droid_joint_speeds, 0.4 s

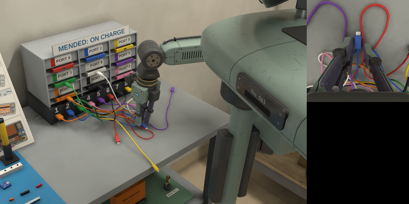R joints 42 99 -85 126 95 -84 -125, 607 164 30, 11 7 -99, -51 86 0, 19. Torso joints 617. Base. Camera -392 490 737, 80 -29 -52, -33 -94 2

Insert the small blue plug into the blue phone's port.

[-0.02, 0.00, -0.02, -0.02, -0.01, 0.00, 0.02, 0.87, 0.000, 0.000, 0.000, 0.000]
